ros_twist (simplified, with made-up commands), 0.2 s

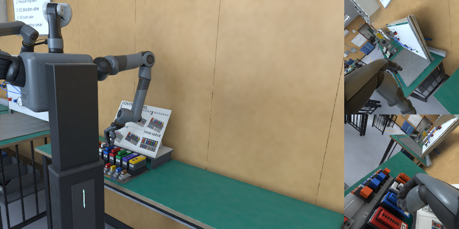R 143 -326 125, -2 1 -100, 98 19 -1, 0, tips 16 39 122, 24 52 124, 6 49 124, -13 41 61. L 606 -52 550, 0 0 -100, -100 0 0, 96, tips 17 13 122, 29 -106 123, 6 -107 125, -18 -107 121. Base. Camera -1183 474 694, 69 -68 -24, -69 -72 4

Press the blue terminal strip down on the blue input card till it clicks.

right_twist: {linear: {x: 0.002, y: -0.001, z: 0.132}, angular: {x: 0.00, y: 0.00, z: 0.00}}
right_gripper: {position: 0.000}
right_thumb: {thumb_x: 0.000, thumb_y: 0.000, thumb_z: 0.000}
right_index: {index_x: 0.000, index_y: 0.000, index_z: 0.000}
right_middle: {middle_x: 0.000, middle_y: 0.000, middle_z: 0.000}
right_ring: {ring_x: 0.000, ring_y: 0.000, ring_z: 0.000}
left_twist: {linear: {x: 0.000, y: 0.000, z: 0.000}, angular: {x: 0.00, y: 0.00, z: 0.00}}
left_gripper: {position: 0.096}
left_thumb: {thumb_x: 0.000, thumb_y: 0.000, thumb_z: 0.000}
left_index: {index_x: 0.000, index_y: 0.000, index_z: 0.000}
left_middle: {middle_x: 0.000, middle_y: 0.000, middle_z: 0.000}
left_ring: {ring_x: 0.000, ring_y: 0.000, ring_z: 0.000}
cmd_vel: {linear: {x: 0.000, y: 0.000}, angular: {z: 0.00}}
